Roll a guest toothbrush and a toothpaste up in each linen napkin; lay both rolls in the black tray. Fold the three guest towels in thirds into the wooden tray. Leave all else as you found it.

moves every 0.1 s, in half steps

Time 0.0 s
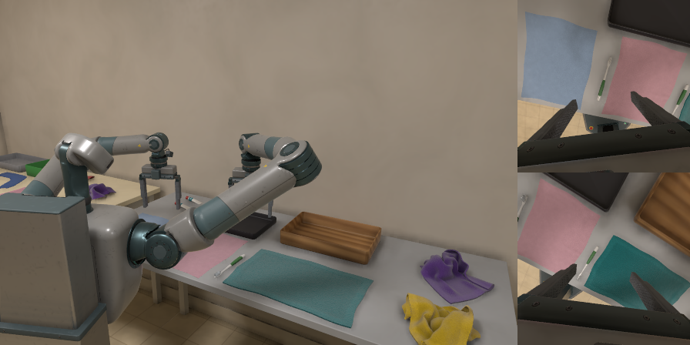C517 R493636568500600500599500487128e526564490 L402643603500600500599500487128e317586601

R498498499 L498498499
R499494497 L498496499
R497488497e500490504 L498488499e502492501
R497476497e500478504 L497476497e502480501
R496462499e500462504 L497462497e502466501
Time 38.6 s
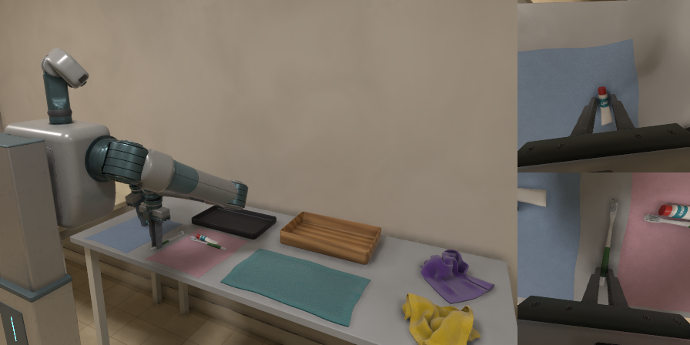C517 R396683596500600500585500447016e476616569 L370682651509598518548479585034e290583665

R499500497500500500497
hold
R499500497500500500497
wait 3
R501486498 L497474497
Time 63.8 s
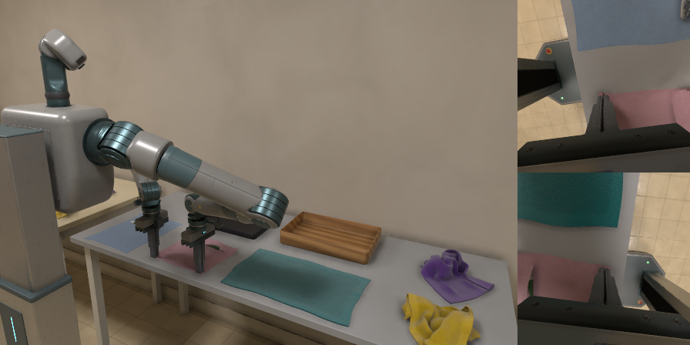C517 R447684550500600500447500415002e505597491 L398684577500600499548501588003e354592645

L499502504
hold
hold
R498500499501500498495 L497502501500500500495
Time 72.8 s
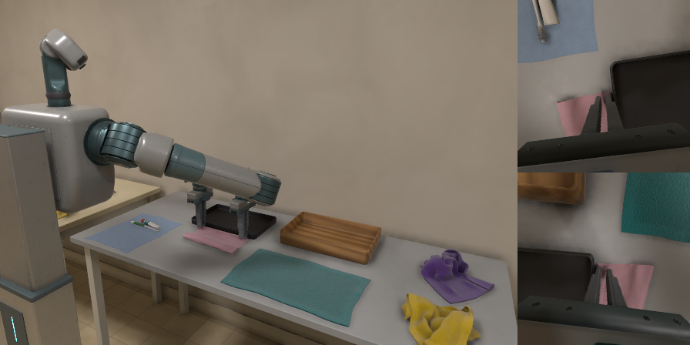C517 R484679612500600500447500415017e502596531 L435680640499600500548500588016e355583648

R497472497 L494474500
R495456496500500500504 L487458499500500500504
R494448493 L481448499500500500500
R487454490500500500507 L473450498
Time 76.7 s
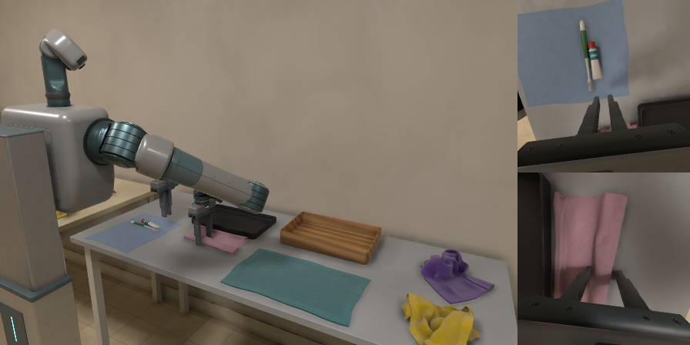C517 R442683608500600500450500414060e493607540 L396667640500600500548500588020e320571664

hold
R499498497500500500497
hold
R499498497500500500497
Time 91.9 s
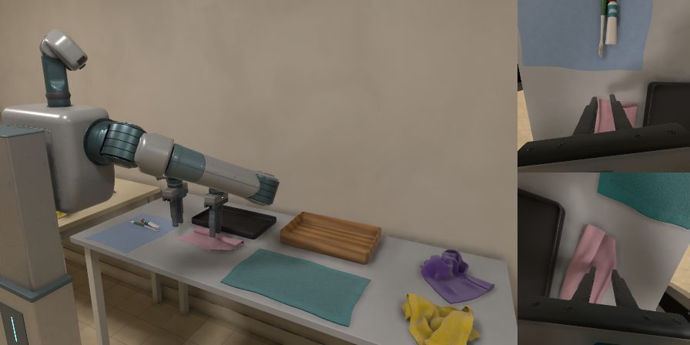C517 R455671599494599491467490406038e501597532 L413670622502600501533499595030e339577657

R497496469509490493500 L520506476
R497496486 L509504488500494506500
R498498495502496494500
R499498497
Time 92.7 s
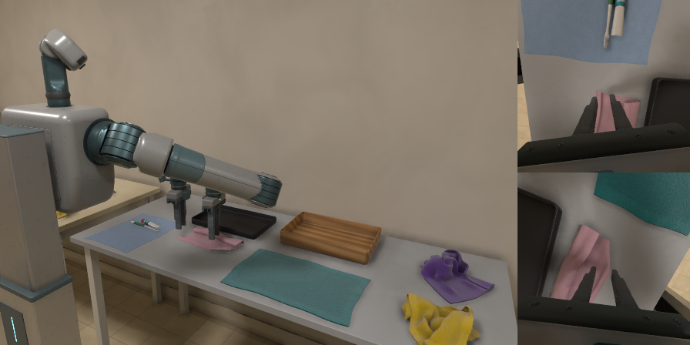C517 R455671595498600496471495404035e503596527 L416671619500600500529500596030e344578655

R498544488508500497500 L512544481
R497550486509500495500 L514548480
R497544490 L510544485
R496536494 L504536489
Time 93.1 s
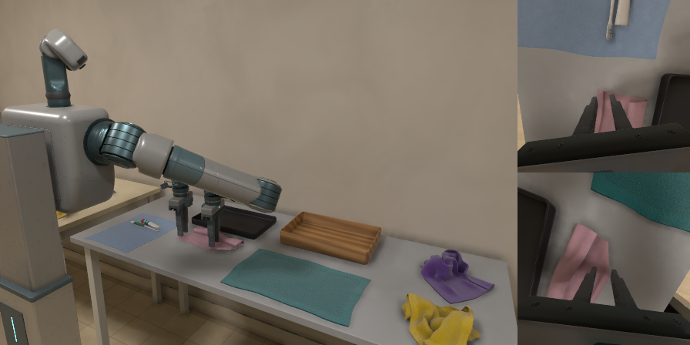C517 R455679593500600500471500404035e502600524 L419679616500600500529500596030e347583652

R496524499 L500526496
R496520499 L497522497
R499514497 L498516499
R499510497 L499510497
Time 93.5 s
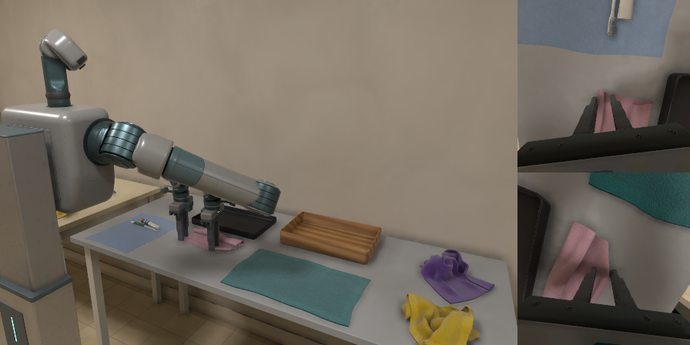C517 R455683593500600500471500404035e502602524 L419683615500600500529500596030e347586651

hold
hold
hold
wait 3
R496498500
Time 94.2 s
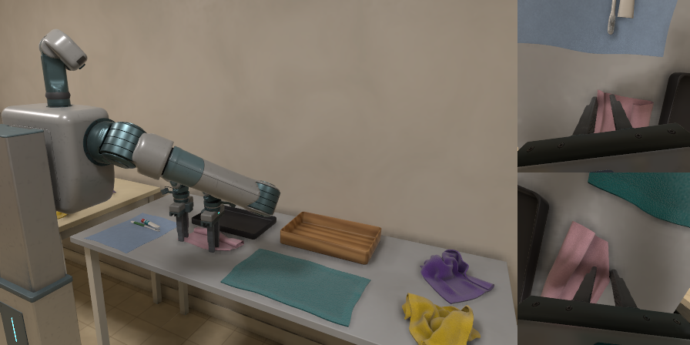C517 R455684593500600500471500404035e501602523 L419684615500600500529500596030e348587651

hold
hold
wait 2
R499498502 L499502502
R502498507500500500494 L500502504500500500493
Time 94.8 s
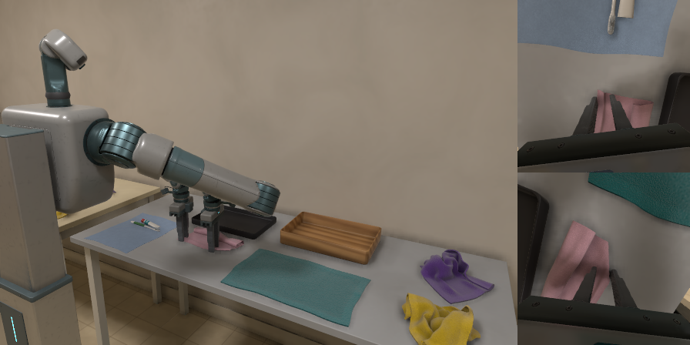C517 R454684593500600500471500404035e501602524 L419684615500600500529500596030e348587651

L500502506
R503498508500500500492 L500502506500500500495
R502498507 L502502507
R502498507500500500495 L502502507500500500495
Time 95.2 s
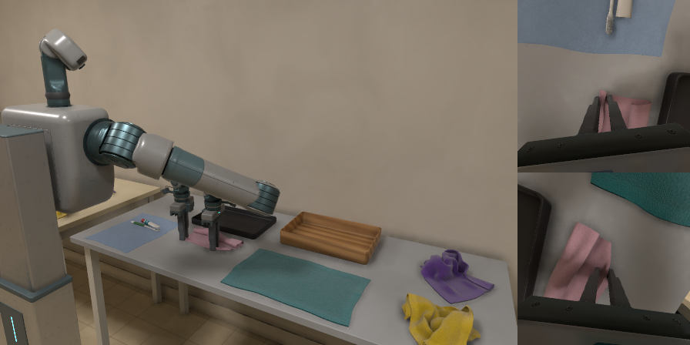C517 R455684594500600500471500404021e501602524 L420684616500600500529500596018e348587651

R502500507 L502502507
R502498507500500500494 L502502507500500500496
R502498507 L502502507
R502498507500500500497 L500502506500500500497
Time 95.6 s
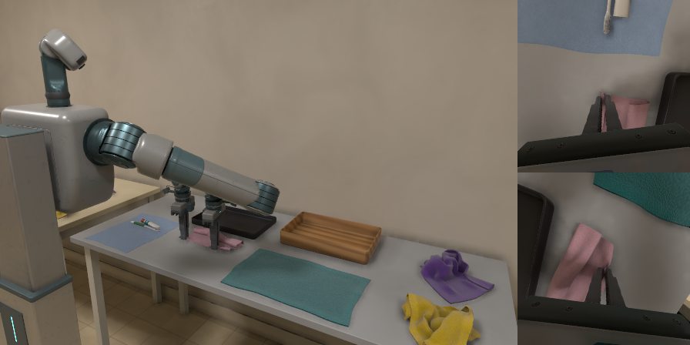C517 R456684595500600500471500404010e501602525 L420684617500600500529500596009e348586651

R502500507 L500502506
R502500505500500500505 L498502506500500500505
L499502504
hold
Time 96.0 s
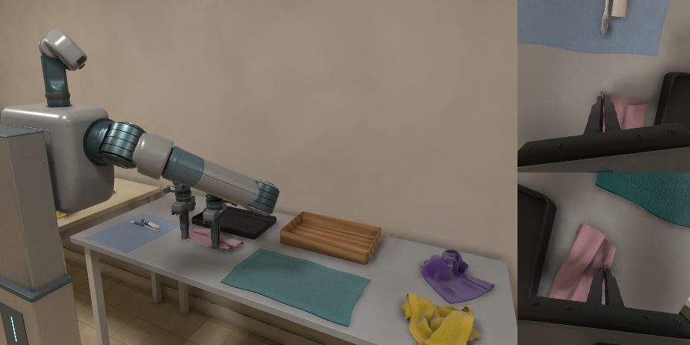C517 R456684596499600500471500404007e501602526 L421684618500600500529501596005e348586651

R498498499501500498497
L497502501500500500495
hold
hold
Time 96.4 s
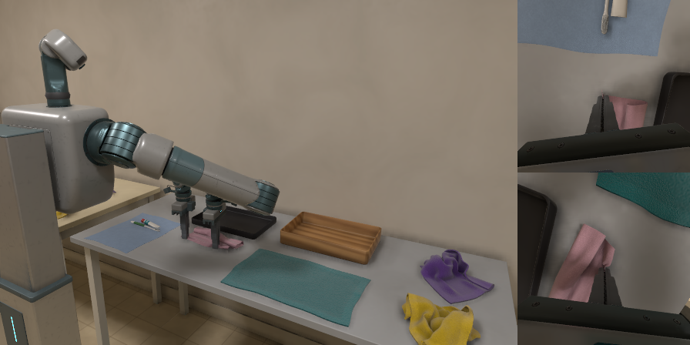C517 R456684597500600501471501404002e501602526 L421684618500600499529501596002e348586651

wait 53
R499494502 L497496501
R499486502497500501500 L499488504
R500476504 L500478506499500502500
R500468504495500502500 L500468506497500501500
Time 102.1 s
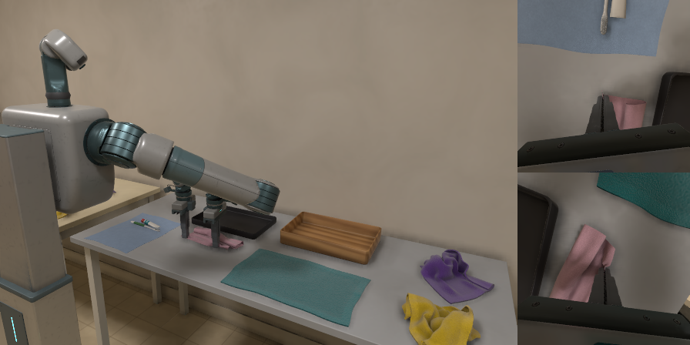C517 R456682597500600500471500404002e501601526 L421683618499600499529501596002e348586651

R500464504 L502462507497500503500
R502462507495500502500 L502462507495500502500
R504466510495500502500 L504466510495500502500
R507470514495500502500 L507470514495500502500
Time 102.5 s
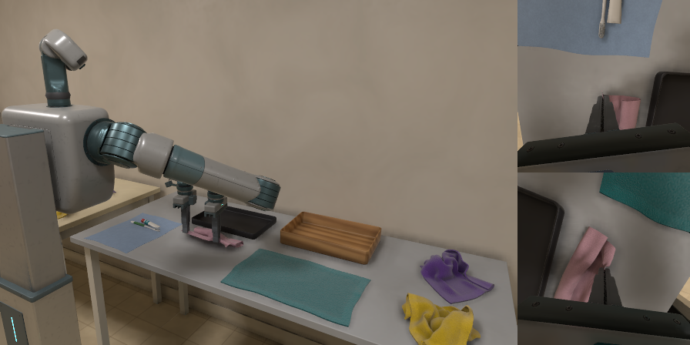C517 R457677598498600497471497404002e502599528 L422677620498600497529504596002e348582652

R510472517492500503500 L510472519494500504500
R513472520492500503500 L513474522492500503500
R516476524492500503500 L515476523491500505500
R516478524492500503500 L516478524491500505500
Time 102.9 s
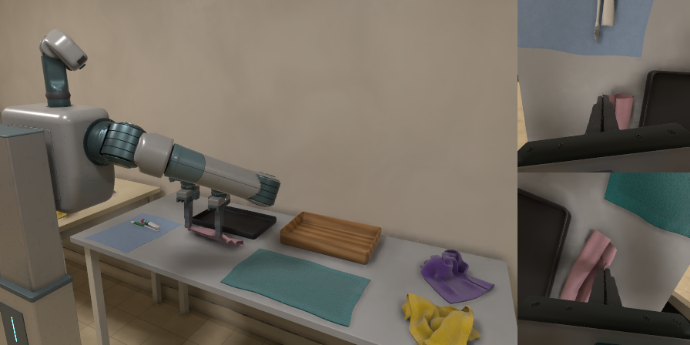C517 R459673601496600493471492405002e502596531 L424673623496600493529508595002e349580652

R518482526491500505500 L516482526491500505500
R516486526490500504500 L516486526491500505500
R515490523490500504500 L516492526491500505500
R515494523490500504500 L516496526491500505500
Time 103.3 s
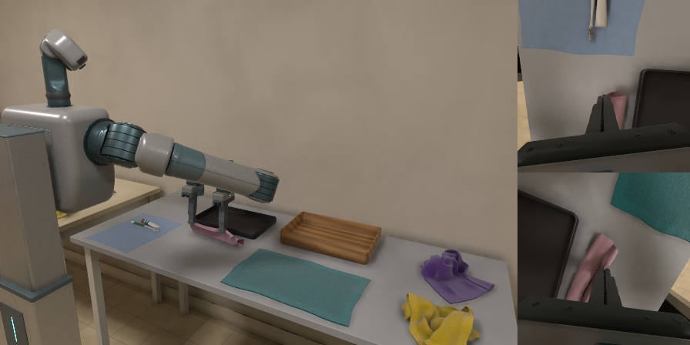C517 R462671606493599488472486405002e501595536 L427671627493599488528514595002e351580651

R513498522490500504500 L515500527490500504500
R513502520490500504500 L516502526490500504500
R513502520490500504500 L514502525490500504500
R512502520490500504500 L514504525490500504500
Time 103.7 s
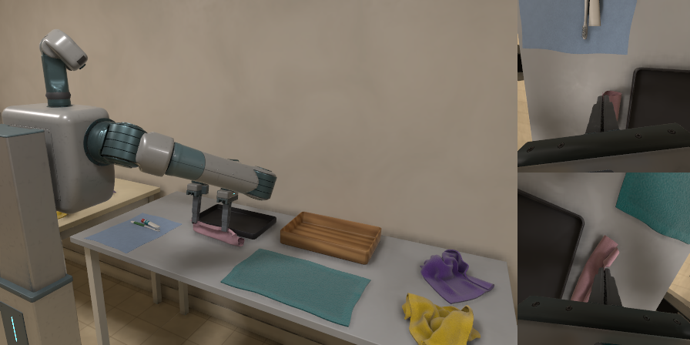C517 R465671609490598482472480406002e499595541 L430671632490598482528520594002e354582649

R512504520490500504500 L512504524490500504500
R509504516490500504500 L511506521489500506500
R509510516487500506500 L509508521489500506500
R509514516487500506500 L506512517489500506500
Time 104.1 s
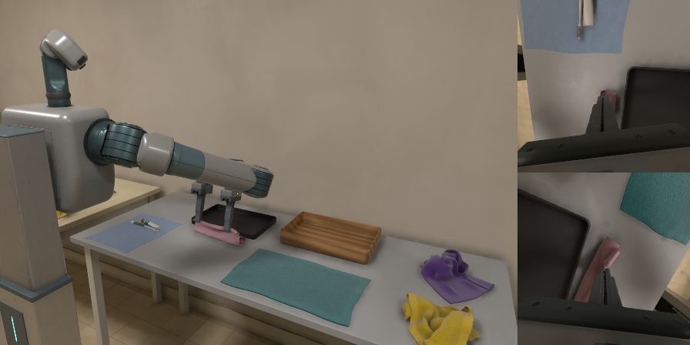C517 R467672612487596476473473408002e496595547 L432672635487596475527527592002e359584645

R506516513489500506500 L505516515489500506500
R504514510491500505500 L502514512491500505500
R502508505495500502500 L500510506
hold
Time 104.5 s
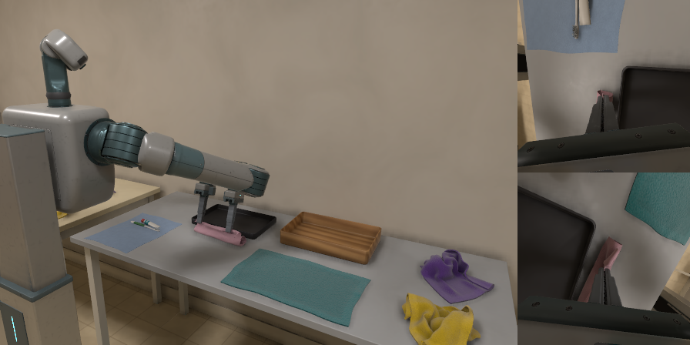C517 R468675615484594471473467409002e493596551 L433675638484594470526533591002e364586641

hold
R498498499
hold
hold
R500498504503500497500 L499498504503500497500
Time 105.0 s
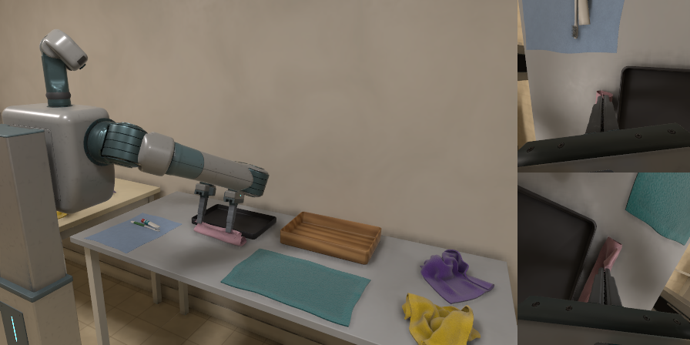C517 R468675615484594470474467409002e493596552 L433675638484594470526533591002e364586640

R503498510509500495500 L502500507508500497500
R507498516514500493500 L504500512514500493500
R508500518516500491500 L504502512516500491500
R507504516517500490500 L502506512517500490500
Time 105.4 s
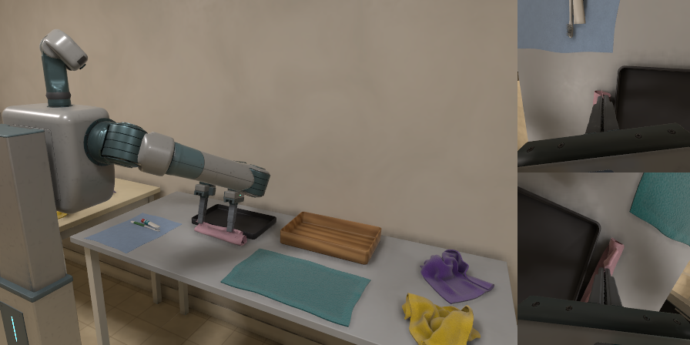C517 R469675617487597477472474407002e494596550 L434676640487596477527526593002e362585642

R506508513516500491500 L501510509516500491500
R503512508514500491500 L500512504514500491500
R502514505514500493500 L501514503514500493500
R500514504511500494500 L499514502511500494500
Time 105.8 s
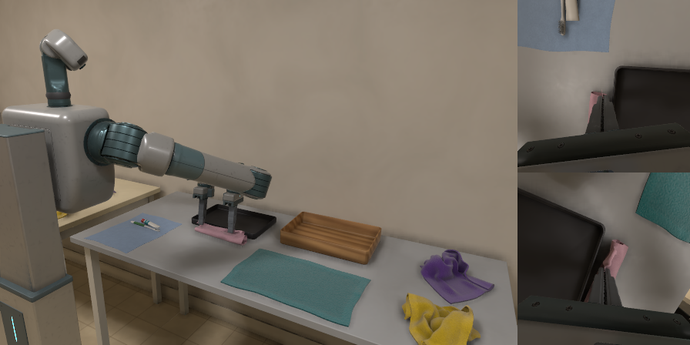C517 R470678619492599485471483406002e495597547 L435678641492599485528517594002e359585644

R499514502511500494500 L498512499511500494500
R496512499509500495500 L495510496509500495500
R496512494509500495500 L494510493509500495500
R495510491508500497500 L492508493
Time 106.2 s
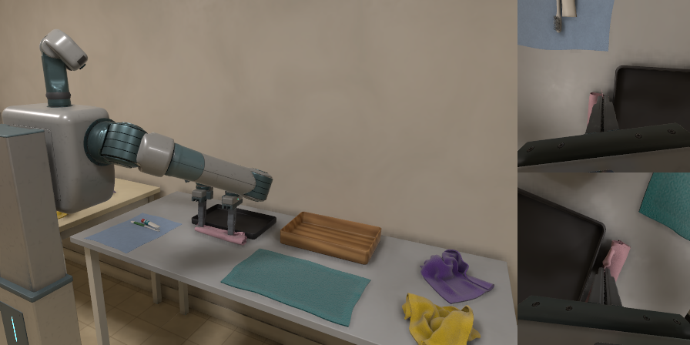C517 R470680619495599490471489405002e496598545 L435680640494599490529511595002e358585645

R493508491508500497500 L492508493506500496500
R492506488506500496500 L491506490506500496500
R491504486506500496500 L490506487508500497500
R491504486506500496500 L490504487
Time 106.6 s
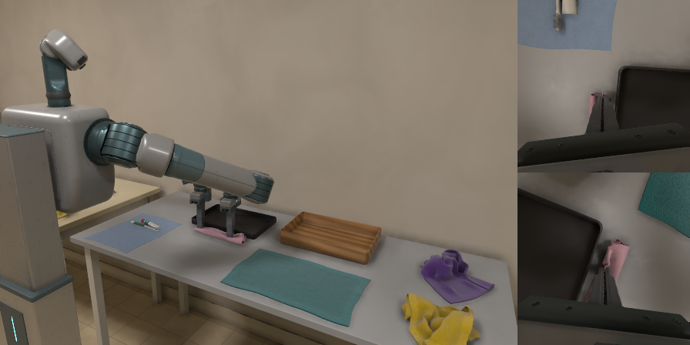C517 R469681617497600494471493405002e497599542 L434682639497600493529507595002e356585646

R493502486 L492502488505500498500
R494502489
L493500495
hold
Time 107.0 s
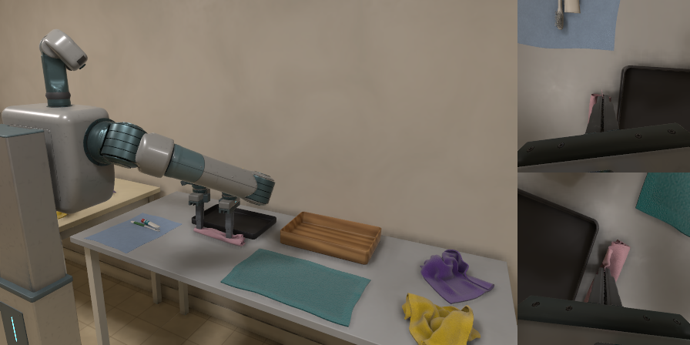C517 R468681616497600495471495405002e498599540 L433682638497600495529506596002e355585647

hold
hold
hold
R500500500500500500506 L497498501502500501510
R500498500500500500510 L499496502
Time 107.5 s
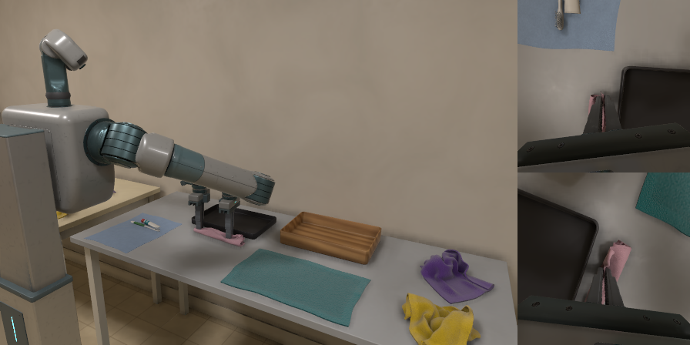C517 R469682616497600495471495405012e498599540 L433682638497600495529505596012e355585647

R501496503 L500494504
R502490507 L502490505
R504476510 L502478507
R504460512501498498504 L503462508500500500504
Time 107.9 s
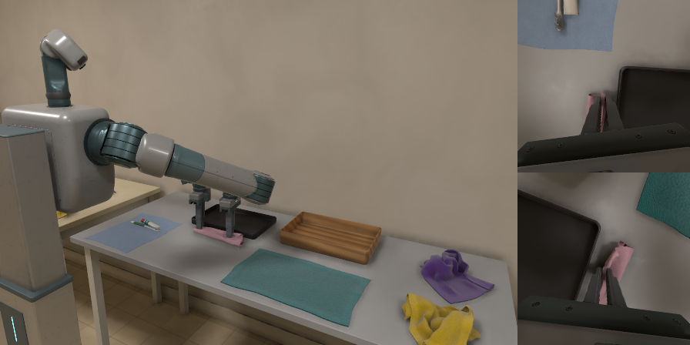C517 R469680617497600495471495405016e498598540 L434680639497600496529505596016e355584647

R506448513 L503450510
R504446512501500498506 L501446509e503466508
R498458510500502500500 L492454510
R489474506500506500507 L481466510501502498503
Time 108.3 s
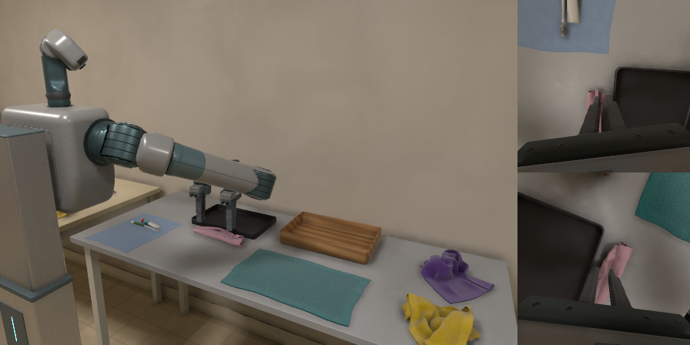C517 R470673619497600496471495405029e499595541 L434673640497600496529505596019e355579649

R478486506501510498500 L462478515501506498500
R469490507503514499507 L444482521501508498500
R461492506503516497500 L426486529503510499500
R456494508503520497506 L415488531503512497503
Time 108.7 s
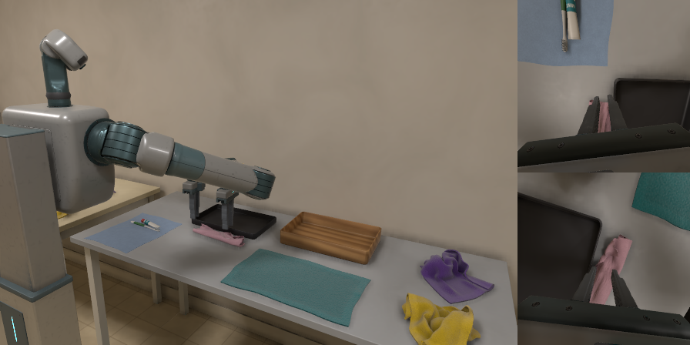C517 R466671620498600497463497407042e498595543 L425670644498600497533504594022e347576654

R452494507503522497500 L410488533503514497500
R453496509503522497507 L410490533503514497500
R456496508503520497500 L414490533503512499500
R458496507503518499507 L422492529503510499503
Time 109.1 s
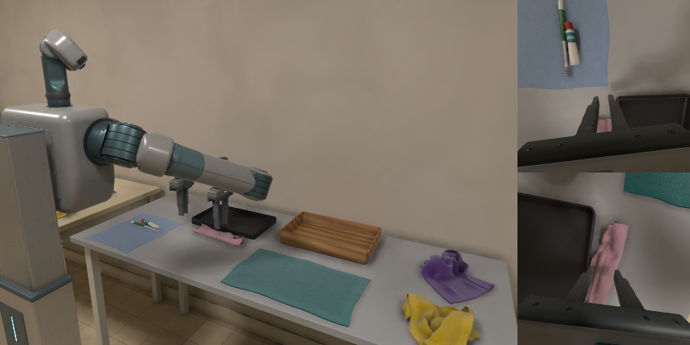C517 R458671621500600499453499412056e496597545 L411669650500600499540501592025e333574660

R467496506503514499500 L437494523502508501500
R475498503503512499500 L455496517502506501500
L473498509
L486498503500502500500
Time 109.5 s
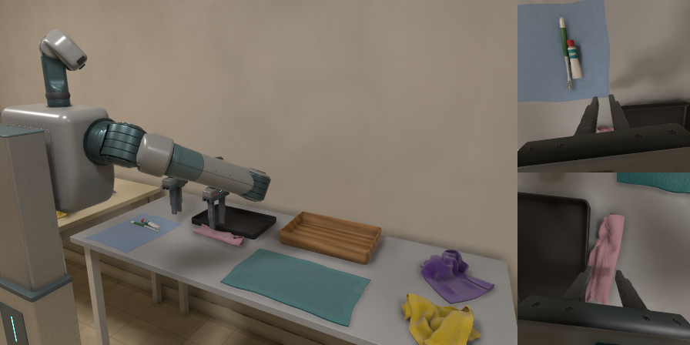C517 R455671622500600500447500415056e495598547 L405668652500600500543500590025e325572662

hold
hold
hold
R504516491503500499504
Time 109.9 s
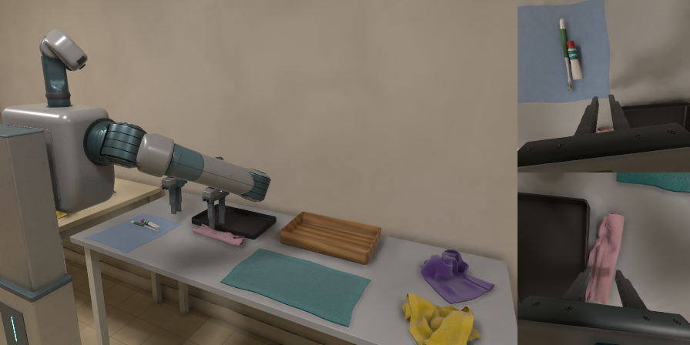C517 R455671622500600500447500415057e495599547 L404668652500600500543500590025e324572662

R509534482506500496500
R510544480
R505540487505500498500
R500534494
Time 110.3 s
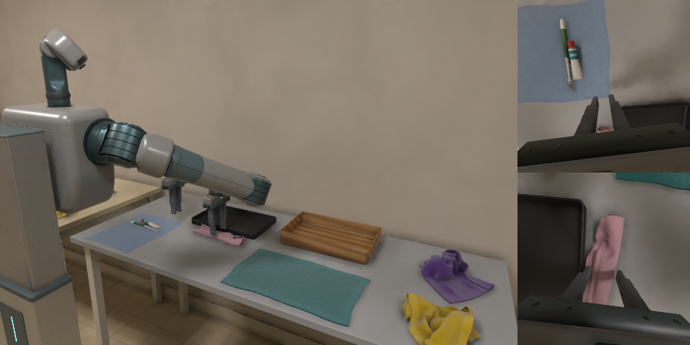C517 R456678620501600503447503415060e495601543 L404668652500600500543500590025e324572662

R499530497
R498524499
R498520499
R498514499
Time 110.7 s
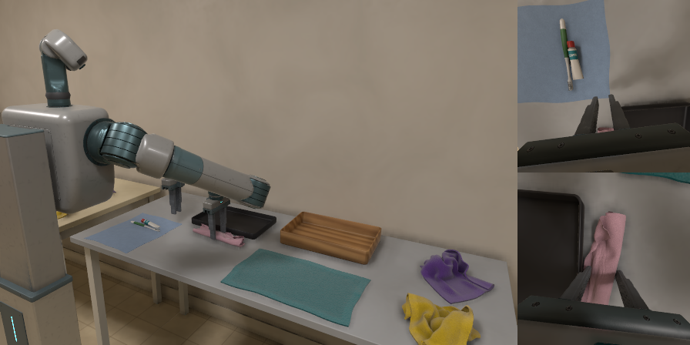C517 R456682620501600503447504415060e494603543 L404668652500600500543500590025e325572662

R499510497
hold
hold
R498498499
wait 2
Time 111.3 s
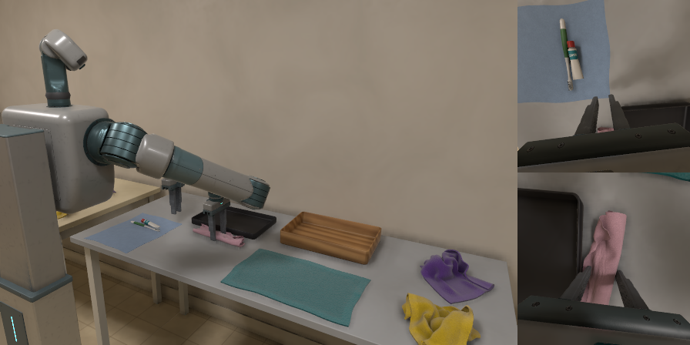C517 R456683620501600503447504415060e494604542 L404668652500600500543500590025e325572662

R498498499500500500497
hold
R498498499500500500497
hold
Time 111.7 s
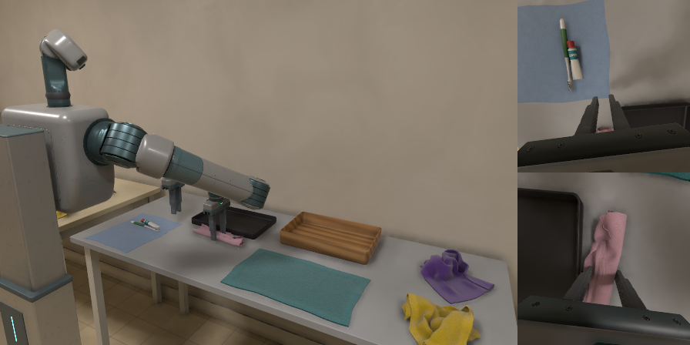C517 R456683620501600503447504415055e494604543 L404668652500600500543500590025e325572662

R498498499500500500497
hold
R498498499500500500497
hold
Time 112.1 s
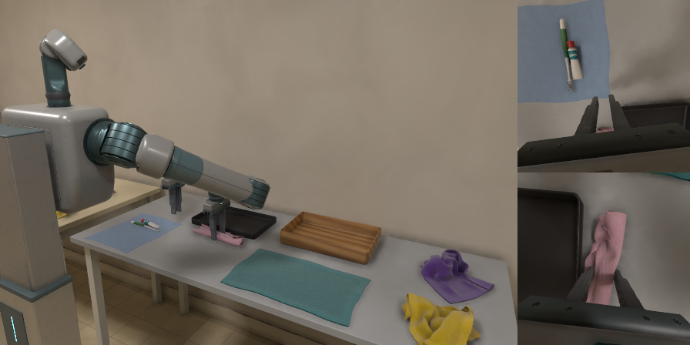C517 R456683620501600503447503415049e494604543 L404668652500600500543500590025e325572662

R498496499500500500497
hold
R498498499500500500497
R499498497
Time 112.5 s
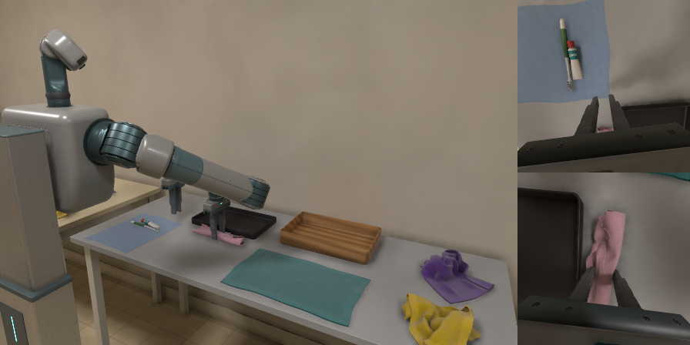C517 R456683620501600503447503415043e494604543 L404668652500600500543500590025e325572662

R499498497501500498497
hold
R498498499500500500497
R498498499500500500500
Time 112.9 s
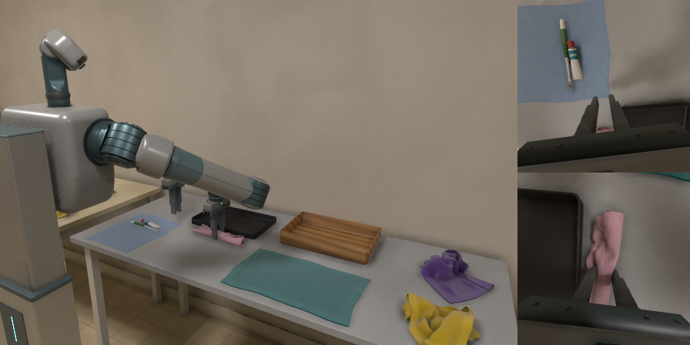C517 R456683620502600503447504415037e494604543 L404668652500600500543500590025e325572662

R498498499500500500497
hold
R498498499500500500497
hold
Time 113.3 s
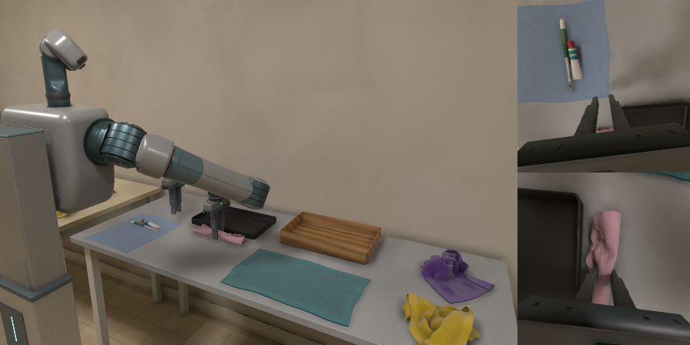C517 R456683620501600503447504415031e494604543 L404668652500600500543500590025e325572662

R498498499500500500497
hold
R498498499500500500497
hold
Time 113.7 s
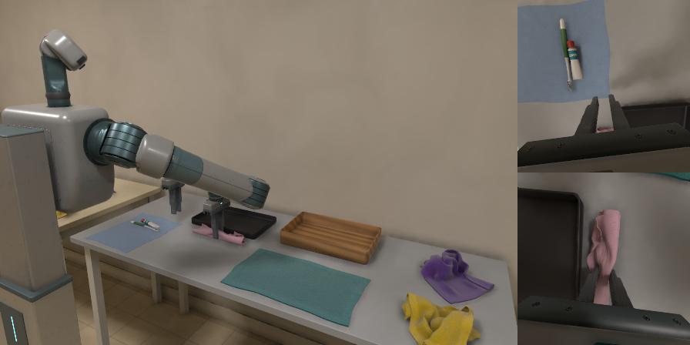C517 R456683620501600503447503415026e494604543 L404668652500600500543500590025e325572662

R499498497500500500497
hold
R499498497500500500497
hold
